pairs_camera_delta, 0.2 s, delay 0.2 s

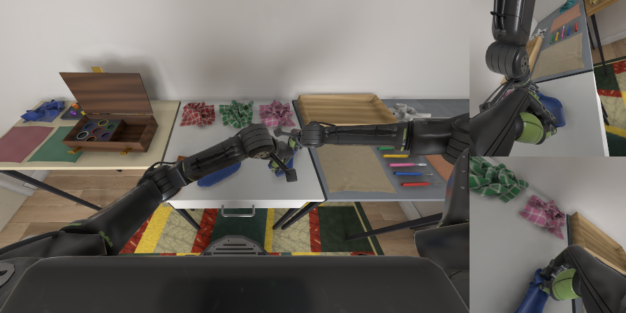R 248 -37 702, 0 57 82, 22 -80 56, 0, tips 15 38 125, 23 51 126, 3 50 125, -13 47 122, -27 49 109. L 146 39 545, 0 57 82, -83 46 -31, 0, tips 15 -37 126, 23 -48 125, 4 -48 126, -13 -47 122, -28 -49 109. Base. Head 0 55. Camera 1361, 0 -57 -82

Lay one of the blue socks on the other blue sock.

R: position x=-3 y=-27 z=-28 rotation rx=+0.0 ry=-1.4 rz=-2.5 thumb thumb_x=+2 thumb_y=+20 thumb_z=-8 index index_x=-3 index_y=-12 index_z=-5 middle middle_x=+1 middle_y=-5 middle_z=-3 ring ring_x=+0 ring_y=+0 ring_z=+0 little little_x=-1 little_y=+0 little_z=+0 | L: position x=-5 y=+1 z=-4 rotation rx=+0.0 ry=-0.1 rz=+0.0 thumb thumb_x=+2 thumb_y=-23 thumb_z=-9 index index_x=-2 index_y=+10 index_z=-5 middle middle_x=+0 middle_y=+6 middle_z=-3 ring ring_x=+0 ring_y=+0 ring_z=+0 little little_x=+0 little_y=+0 little_z=+0 | base forward=+0 left=+0 turn_left=+0.0 | head pan=-0.2 tilt=+0.0
